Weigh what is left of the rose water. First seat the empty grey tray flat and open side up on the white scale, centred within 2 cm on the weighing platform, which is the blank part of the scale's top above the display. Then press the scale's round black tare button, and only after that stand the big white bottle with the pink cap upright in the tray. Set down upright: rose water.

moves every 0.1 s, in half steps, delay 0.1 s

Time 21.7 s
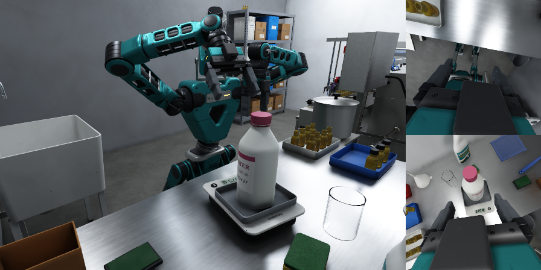C520 R523527399527572436408500461094e439507444 L550558469500600500423500436094e601518520

hold
hold
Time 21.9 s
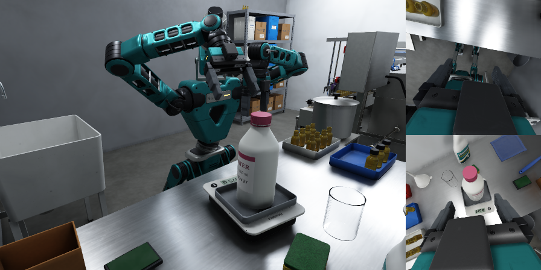C520 R523527399527572436408500461094e439507444 L550558469500600500423500436094e601518520

done
